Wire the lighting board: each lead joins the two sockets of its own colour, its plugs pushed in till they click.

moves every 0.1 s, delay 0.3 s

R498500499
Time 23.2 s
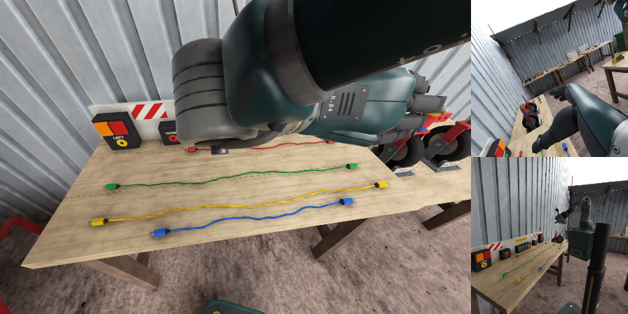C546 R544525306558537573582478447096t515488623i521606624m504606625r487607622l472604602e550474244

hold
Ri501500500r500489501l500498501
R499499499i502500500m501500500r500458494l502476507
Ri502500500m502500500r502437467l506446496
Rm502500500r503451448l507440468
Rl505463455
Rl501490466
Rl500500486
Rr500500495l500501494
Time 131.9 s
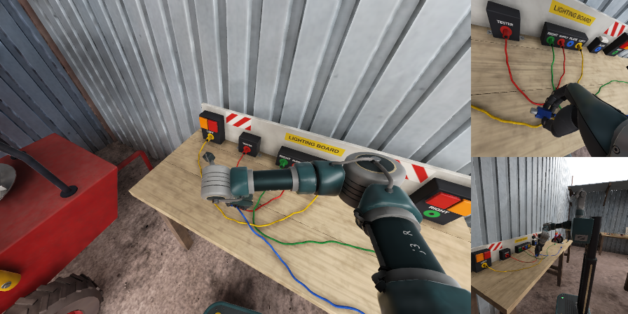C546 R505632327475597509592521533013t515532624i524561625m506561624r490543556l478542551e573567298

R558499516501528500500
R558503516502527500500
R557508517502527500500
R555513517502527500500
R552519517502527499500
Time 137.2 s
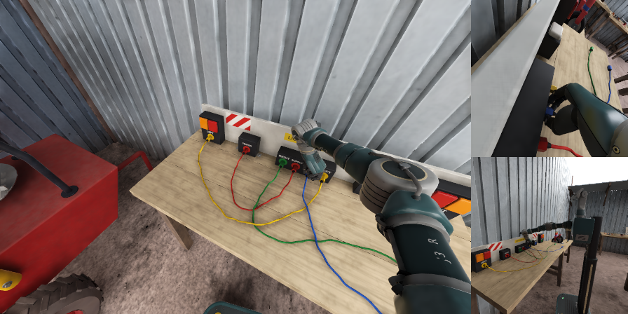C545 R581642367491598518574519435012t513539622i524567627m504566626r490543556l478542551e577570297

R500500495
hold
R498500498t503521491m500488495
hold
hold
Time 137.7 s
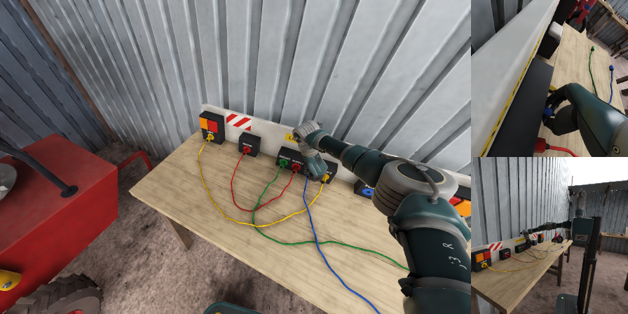C546 R581642364491598520575520436012t515536623i524565626m505564625r490543556l478542551e582569293

Rt501511496i499493498m500494498
R498499497t500501500i500501500m501500500
R498498497t500499500m500501500
R498497497t500499500i500502500m500502500
R499496497t499499500i500502500m500502500
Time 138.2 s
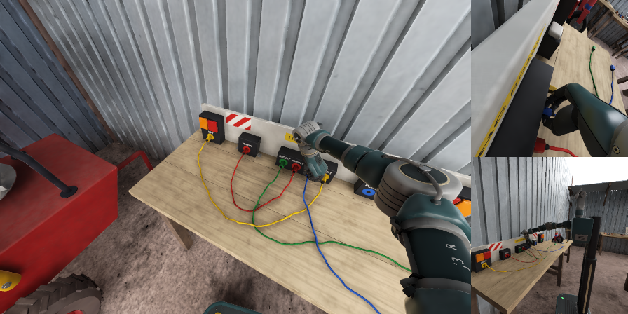C546 R581642363491597520575520437014t516535624i525565626m505564625r490543556l478542551e583569292

R499494497t499498500i500502500m500503500
R497486492t500490500i499506499m500508500r500499504l500499503
R496478485t500489500
R495472470500502500500i499503499m501504500r500497504l501498506
R495471454500504499500i500499500m501500500r500499505
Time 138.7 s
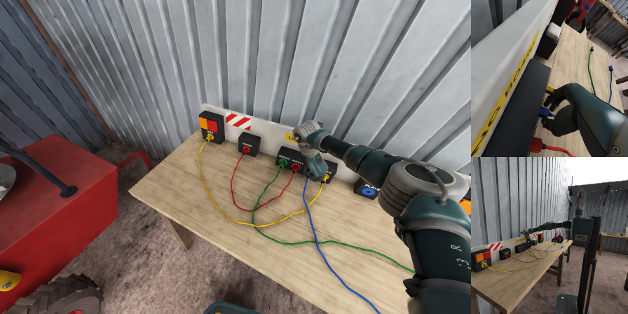C546 R580639361491597520575520437023t515531624i525570626m505569626r490542557l478541551e586567291

R496473443501510497500t500494501i500504500m501504500r500499505l500500503
R497476437502516496500i500504500m500504500r500500504l500500502e532479470
R500481434503521495500t500496500l500500502
R504486432503524495500
R511492432502525496500r500500501
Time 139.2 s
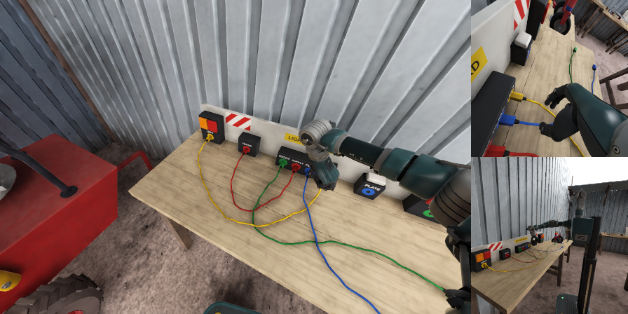C546 R578626339497597524567520428041t515519625i524575626m507576626r490540565l478540558e602559278

R517495434501524497500
R522499436500523499500
R525502438500523501500
R527504439500524501500
R527506439500523501500
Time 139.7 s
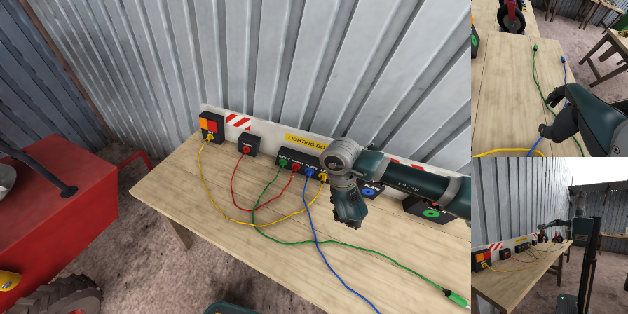C546 R585622305514595526534520408043t515518624i524576625m506577626r490540566l478539559e617557255

R525508439499523501500
R523510440499523502500
R520514440499522503500
R518517440500522504500
R515519443500522504500
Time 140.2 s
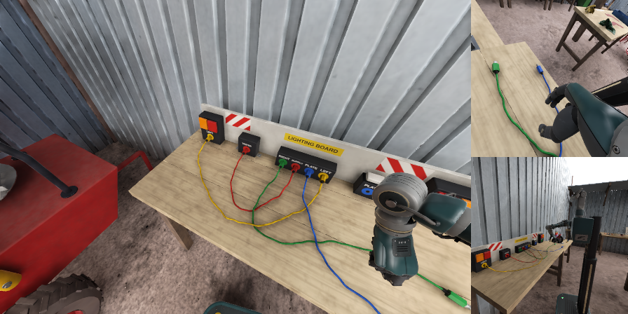C546 R599626274521596519493521403043t515518624i524576625m506577626r490540566l478539559e624558221

R513519449500520504500
R509516460500515503500
R506511471500510502500
R502505485499505501500
R500502495
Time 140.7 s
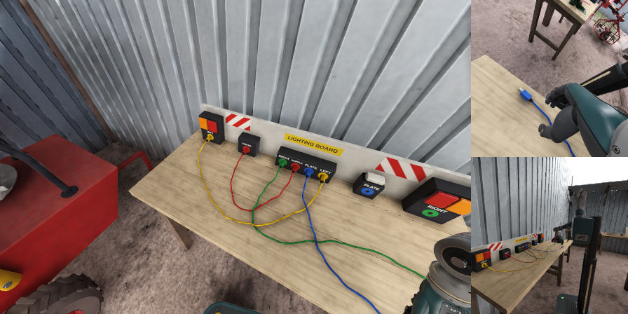C545 R607635246520597513458520411043t515518624i524576625m506577626r490540566l478539559e618554192

R499500500
hold
Re496515491
Re496515491
Re496515491
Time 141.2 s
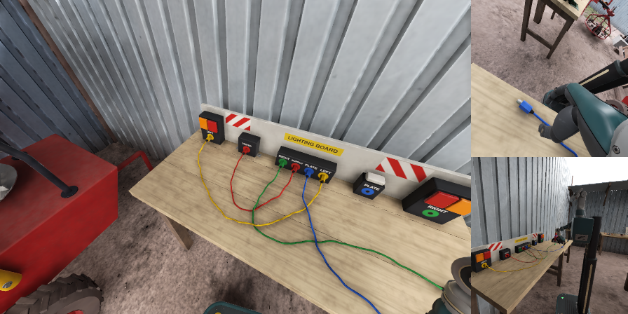C546 R608637242519598511454519413043t515518624i524576625m506577626r490540566l478539559e617553189

Re496515491
Re496515491
Re496515491
R499500500
hold
R500500500
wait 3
R503505498500504499500t500501500i500499500m500498500
R508510495500509499500t500507499i500496499m500496499r500500499
R513514493500516500500t500502500i500498500m500498500r499500500
R514516493501521500500t500503500i500498500m500498500r499500500
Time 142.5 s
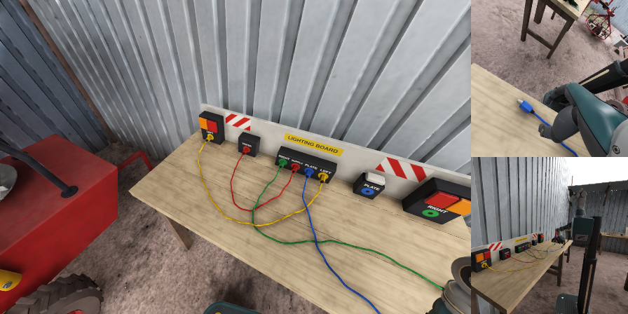C546 R608637242519597511454519413043t515518624i524576625m506576626r490540566l478539559e617553189

R512518493500519500500t501512498i499494499m500493498r500500498l501500498
R509519494500514499500t500501500i500499500m500499500r501500500l501500500
R505519496500507499500t501509499i500495500m500495499r501500499l501500499
R502516498t499497501i500500501m500499501r500500501l500500501
R500510499t500501501i500494500m500496501
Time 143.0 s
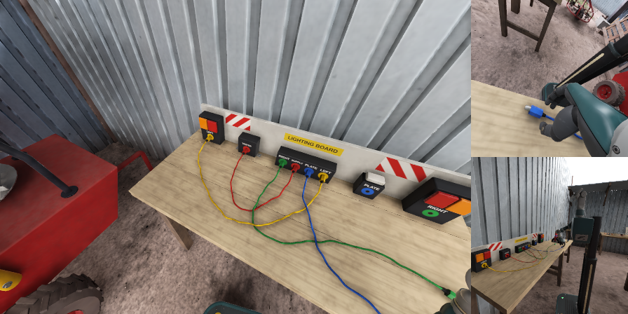C545 R615646239522597505431519430027t515527623i523570625m506570624r490540565l479540558e617553189

Rt499500501i500496500m500497501
R500504501501500500500t500503500i500496500m500497501
Rt500504500i500496500m500497501
R501504502t500499500i500501500m500502501
Rt501508498i499498499m500499500r500500499l500500499
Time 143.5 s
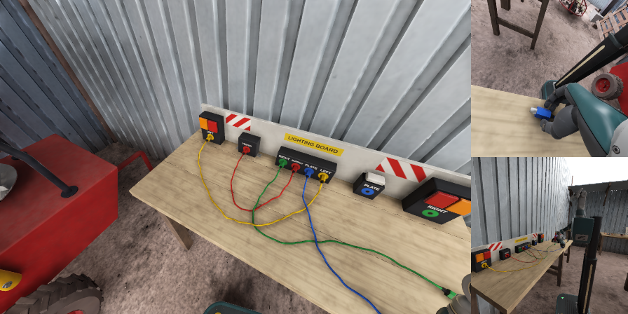C545 R616651238523597504428519433022t515528624i524565625m506564624r490540566l479539559e618553191

R501504502t502518494i499494498m500495498r500500497l500500497
R501504502t502524491i499490497m500491497
Rt502521492i499490497r500500497l501501498
Ri498489497m499492497r500500497l501501498
Rl501501498
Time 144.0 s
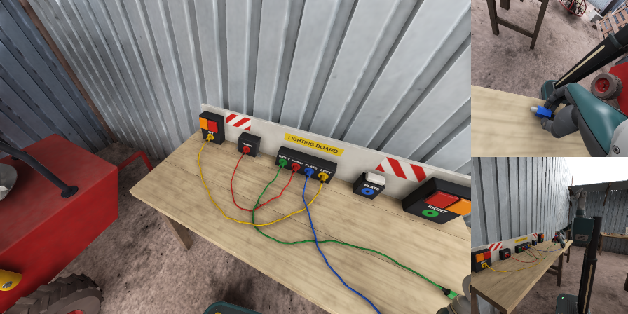C545 R616651238522597504428519433015t516533623i523563624m506562623r490540564l478540557e618553191

Rr500500497l500500498
R501502503t502520493l500500498
R501494506r500501497l500500498
R502483510500498499500
R501471516500491499500t501517494i499489497m500492498r500501498l500501498
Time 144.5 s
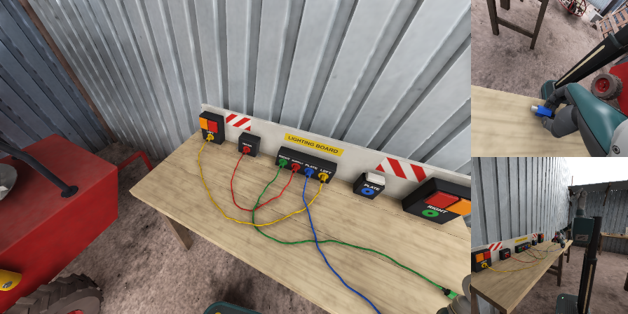C545 R617651238522597504428519433013t515533623i523563624m505561623r490540560l479541554e619553191

R500465523500483497500t501513496i499491498m500494499r500501499
R501467535499475496500t501515496i499490498m500494498
R502472545498470495500t501518494i499490497m500493497r499501499
R502481553498468495500t502521492i499489496m500492496r499501499
R501489555497468495500t502522491i498489496m500491496r500502499
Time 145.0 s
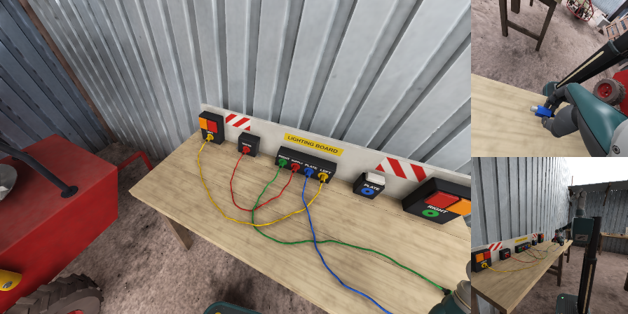C545 R617639246524597508441521422014t515533624i523563625m505561624r490541557l478542551e619554194

R501494556496468495500t503524491i498488496m500490496
R501495556496468496500r500501500e504507554
R501497556497468496500t502521493i498489497m500491497e500503551
R502499556497468495500t503523491i498487496m500490496
R501505555497467496500t502521492i498488496m500491496
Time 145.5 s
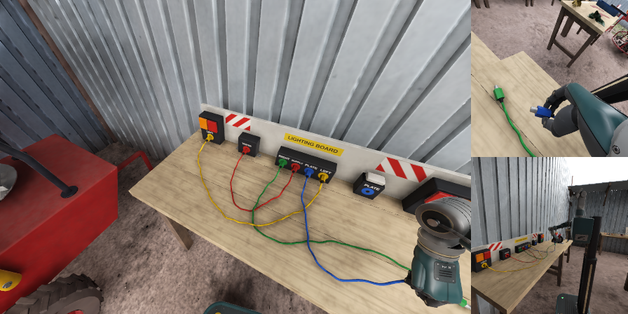C546 R619632274524596516494518402013t515533624i524562625m506560624r490543556l478542551e624560220

R502509555497467498500t503523491i498487496m499490495
R503516552498467501500
R504522548499468503500
R505523541500473503500
R506519534501480503500
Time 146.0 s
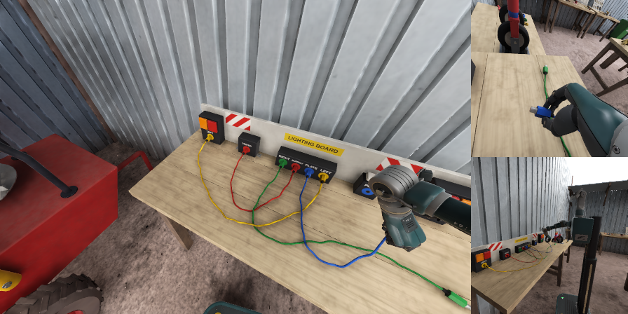C546 R620634303517596522551511414013t515533624i524562625m506560624r490543556l478542551e621562243

R505512526501490502500
R505507518
R502503509t502520492i499489496m500492496
R500500502501500500500t502516495i499491497m500494498
hold
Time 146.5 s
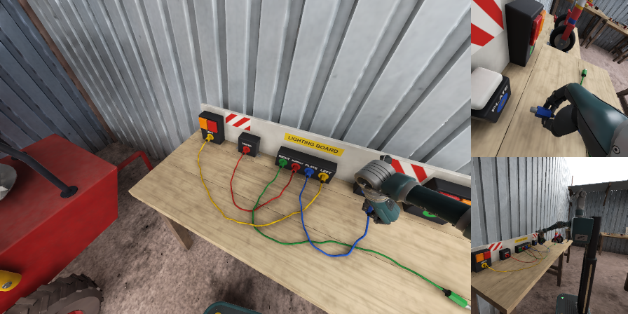C546 R623643322504597525577513437013t515533624i523562625m505560624r490543556l478542551e617565252

R499499498
hold
hold
hold
hold
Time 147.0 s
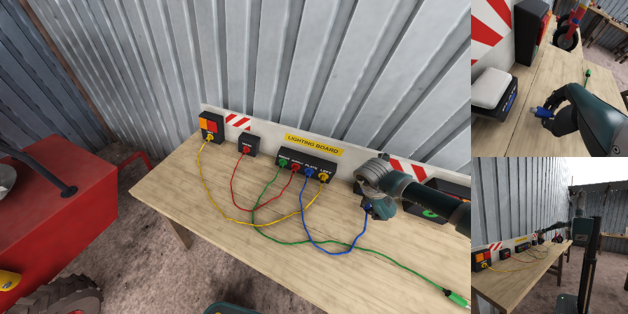C546 R624643324504597526577513437014t514532624i524562625m506560624r490543556l478542551e617565252

hold
R500499498
hold
R499499499
hold
R499499501
R504499507
R509500514
R510501516e494499514
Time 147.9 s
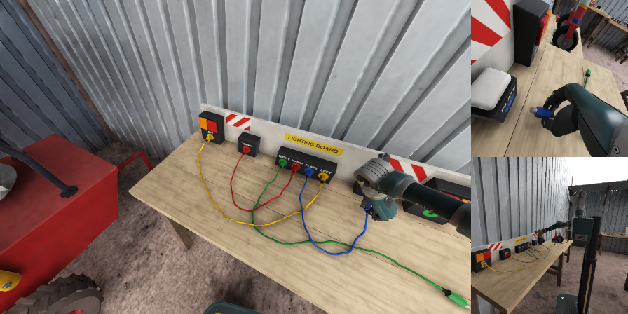C546 R624643323504597526577513437014t514532624i524562625m506560624r490543556l478542551e617565252

R509501514499500500500
R506499512
R504499509
R502499506
R502499505
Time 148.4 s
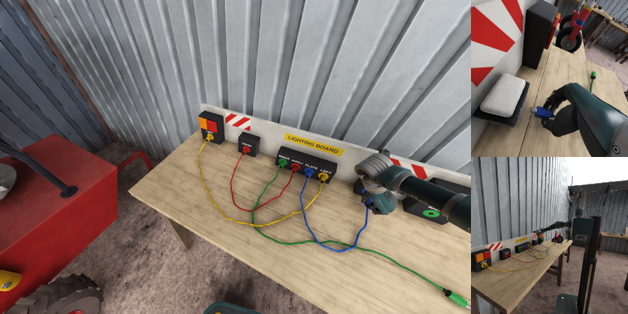C546 R628644330504597525577513437014t514532624i524562625m506560624r490543556l478542551e615565258

R501498505498500501500
R501496505496500502500
R501495506494500503500
R501496506494501503500t504520493i498490497m500492496
R499497505t505522492i498489496m500490495
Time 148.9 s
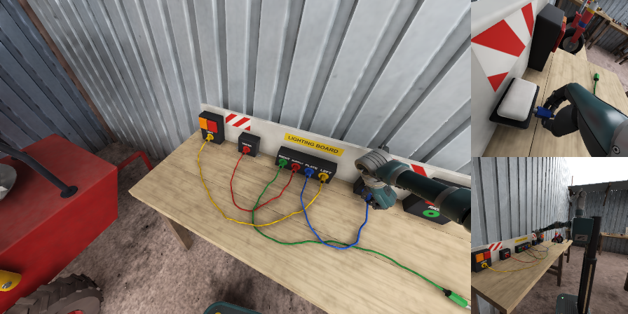C546 R630644333503597523576512437014t514532624i524562625m506560625r490543556l478542551e613566262

R499498502499500500500t505524491i498488496m500489495
hold
hold
R499498504
R499498506
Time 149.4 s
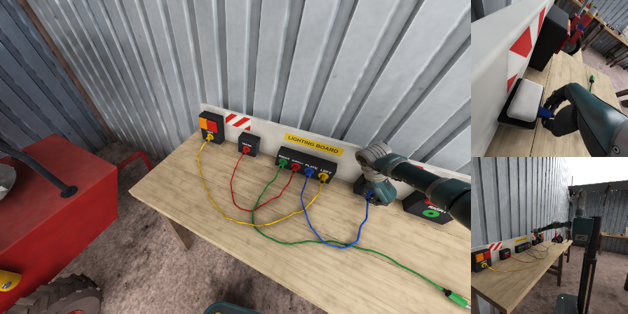C546 R630643335500599516576511435013t515533624i523562625m506560624r490543556l478542551e611566265

R499498507
R499498509
R500498511
R501497513
R501497512i498486495
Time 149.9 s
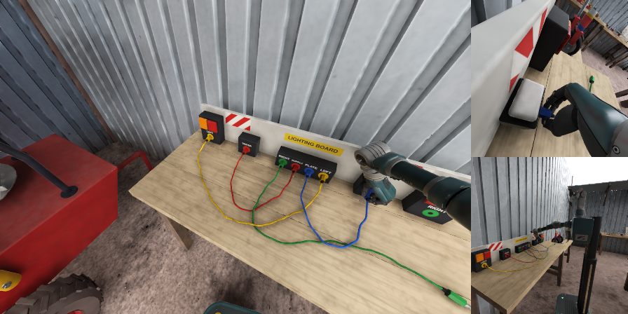C546 R630643336500599515575510435013t515533624i523562625m506561625r490543556l478542551e610566268

R502496513t503523491i498487496m500489496
R501498514
R500499515
R499499515
R499498513
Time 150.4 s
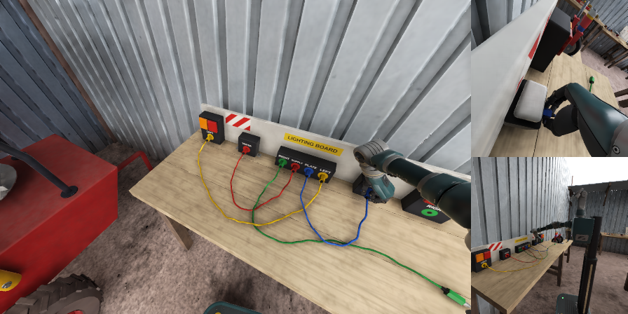C545 R631642338499599514575510435013t513535624i523564626m504562625r490543556l478542551e608567271

R500498507
R501499500
R501500497
R499500496
R499500497
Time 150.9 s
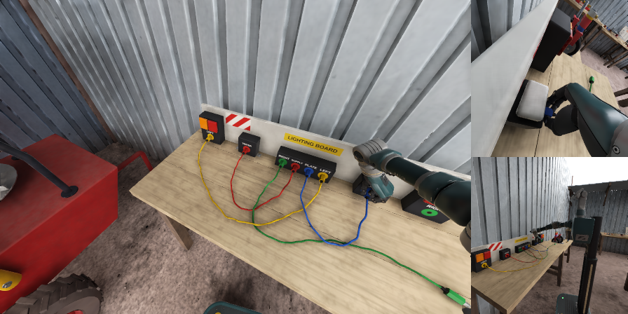C545 R631642338500599514575510434012t512536623i523565626m504564625r490543556l478542551e609567270

hold
hold
Rt502517494i499490497m500492497
R498499498t501506498i500497499m500497499
R498498497t500500499i500501500m500501500
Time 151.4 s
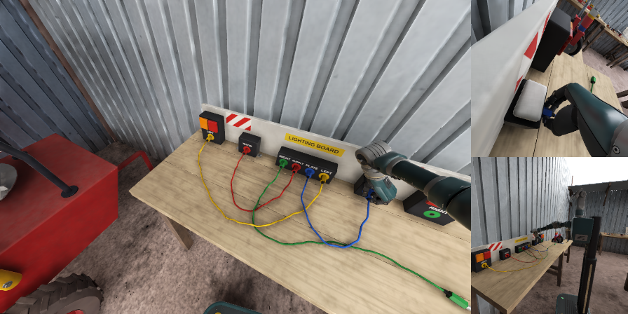C546 R631642336500599516576511435013t514535624i523564626m505562625r490543556l478542551e610566266

Rt500499500i499502500m500502500
R498496497t499499500i499502500m500502500
R498493497t500499500i500503500m500503500
R497485493t500495500i500505500m500506500r500499501l500499501
R495477488t501490500i500507499m500508500r500500503
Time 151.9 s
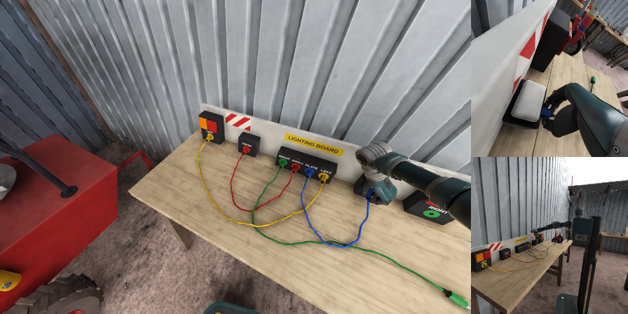C546 R631642335500599516576511436017t514532624i523565626m505563625r490543556l478542551e610565265

R494471479500501500500i500505499m501506500r500499504l501498505
R494470471501504499500t501497500i500499499m501500500r500497505l501499504
R494472465502512496500t501495500i500503500m501504500r500498506l501498504
R494477462504520494500t500494500i500504500m500505500l501499503
R497483459505527493500m500505500r500500502
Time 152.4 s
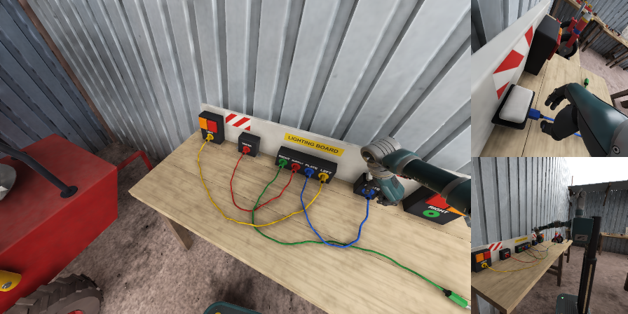C546 R629632329500599517575511435034t514523624i523573625m506572625r490542560l479540554e616560256

R501487458506530493500r500500502l500500502
R506493457506532495500
R510498457506531498500
R513503458505531502500l500501501
R513507460504530504500
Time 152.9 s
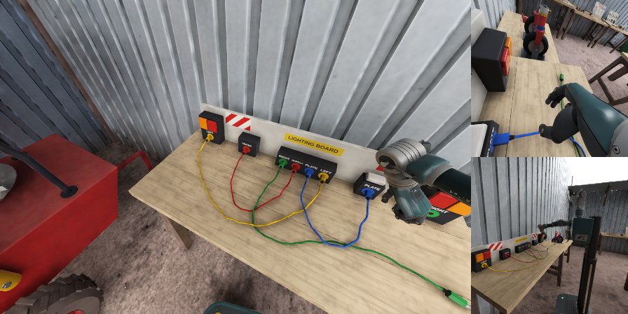C546 R629622309519596521544511411043t515517624i523576625m506576625r490540565l479538558e621558242

R513511461504529505500
R511514461504529505500
R509516463503529505500
R507518466502529506500
R505518471501529505500
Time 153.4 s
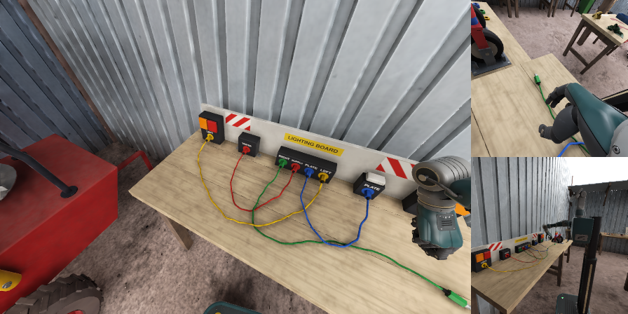C546 R636626288526595518491521403044t515517624i523576625m506576625r490540566l479539560e624559225

R503515477499528504500
R501512483498522502500
R501509487499514501500
R500505492
R499501496500502500500
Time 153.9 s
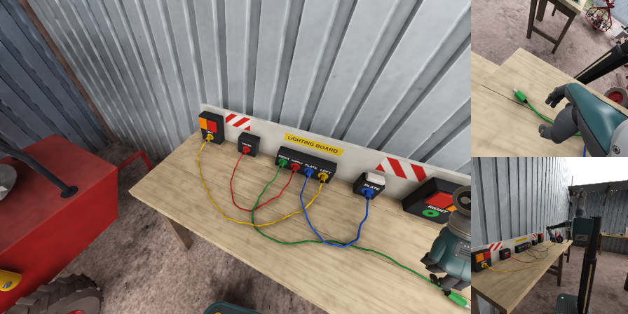C546 R639635273524597507443520420044t515517624i523576625m506576625r490540566l479539560e623560218

hold
hold
hold
R506504495500503500500t500505500i500496500m500495500
R513508490500507500500t501506500i500498500m500497499l500500499
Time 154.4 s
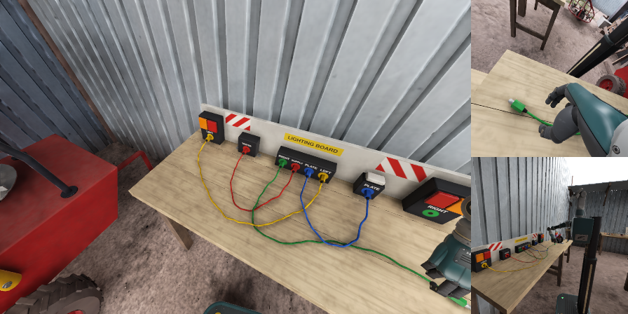C546 R640637270524597504436519426044t515517624i523576625m506576625r490540566l479539560e623560216

R519511486500512500500t500501500m500498500l501500500
R520513486500516500500t500502500i500499500m500498500
R519516486500515500500t501511498i500494499m500494499r500500498l500500499
R515519488500511500500t500501500i500499500m500499500r500499500l500499500
R508519492500506500500t501509499i500495500m500495499r500500499l500500499
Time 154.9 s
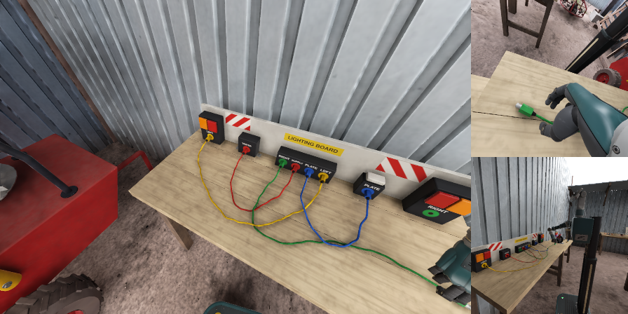C546 R647642265524597500425519437037t515521624i523574625m506573625r490540566l479539559e623560216

R503517496t500498501i500500501m500499501r500500501l500500501e500502508
R500510498t500501501i500494501m500496501
R499503499t499501501m500497501
Ri500494500m500497501
R500503500t500504500i500495499m500497501
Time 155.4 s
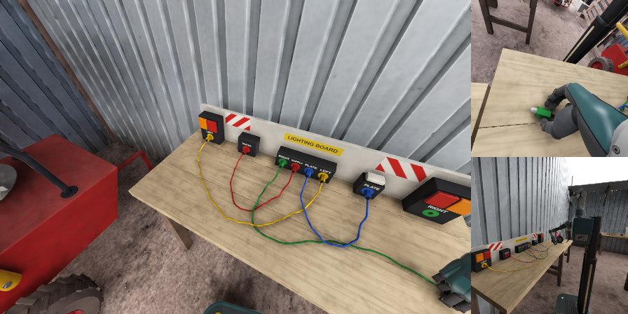C546 R651650262524597497418518445025t515527624i523569626m506567624r490540566l479539559e624562219

R500503500t500504499m500500501
R500503500t501513496i499494498m500497499r500500498l500500498
Rt502523492i499490497m500493498r500500497l501500497
Rt502524491i499489496m500492497r500500497
Ri498487496m500492497r500500497l501501497
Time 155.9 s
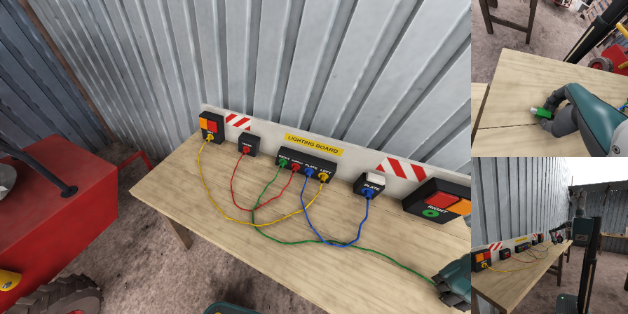C546 R652650262523597497418518445016t515530624i523562625m506562624r490540566l478539559e624562219

Rr500500497
Rr500500497l500500498
Rt503522492r500500497l500500498
R499501501
R500495502m499492497r500501497l500501498
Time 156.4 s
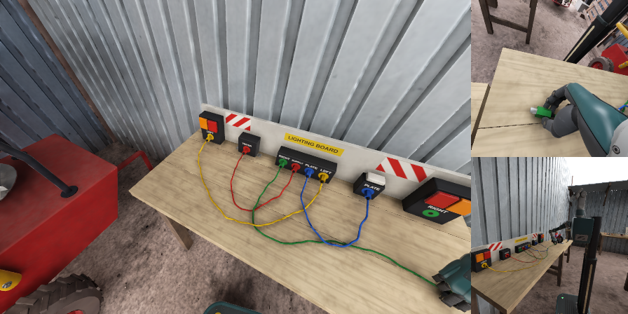C546 R652650262524597497418518445013t515532623i524561625m506561623r490540561l479540555e624562219

R501487504501498499500
R501482504501492499500t503519494i498488496m500493498l500501498
R500482504501484498500t502514496i499490497m500495499r499501499
R500484506501476497500m500495498l500501499
R502484509501471497500t502515495r500502499
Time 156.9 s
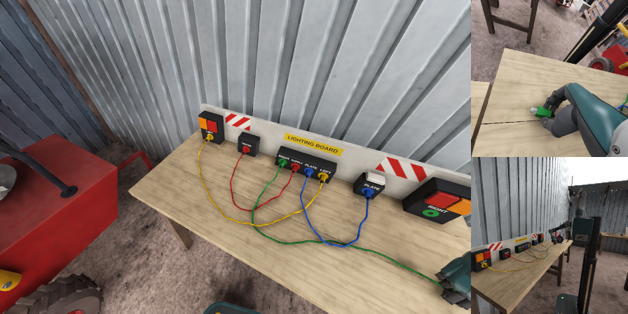C546 R652646263524597499421519442013t515533624i523562625m506561624r490541557l478541552e623561218

R503486512499468495500i498491497
R505487515497468494500
R505489519495469494500t503517494
R506492521494470495500t503516495
R507495522493470495500
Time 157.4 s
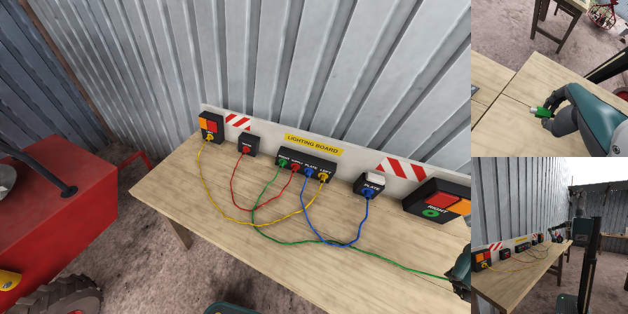C546 R654639269529595511461522411014t515532624i524561625m506560624r490543556l478542551e623559217

R507496521492469495500
R507498521492469495500
R506500521493470496500e500499514
R506504518494469499500
R506507516495468501500
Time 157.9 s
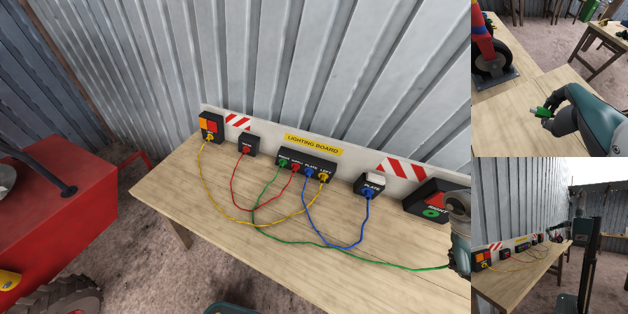C546 R659636280529595515516510402014t515532624i524561625m506560624r490543556l478542551e623561224

R505510511497468503500t502517494i498490497
R504510510499469504500t502519493i498489496m500494497
R504508509500474504500t502522492i498488496m500493497
R504506509500482503500t502523491i498487495
R505504511501491502500t502519493i498489496m500494497
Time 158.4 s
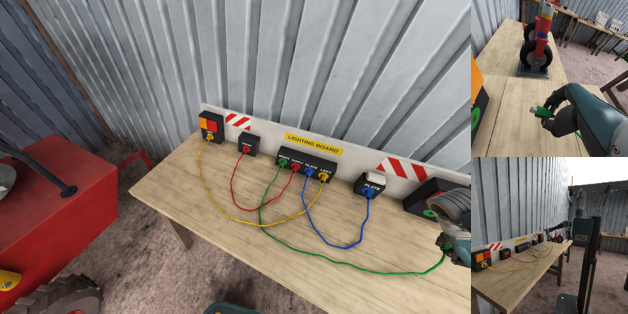C546 R662640289517596520566504425014t515532624i523562625m506560624r490543556l478542551e623560224

R505503512t502515495i499491497m500496498
R503501508
R500500502500500499500
hold
hold
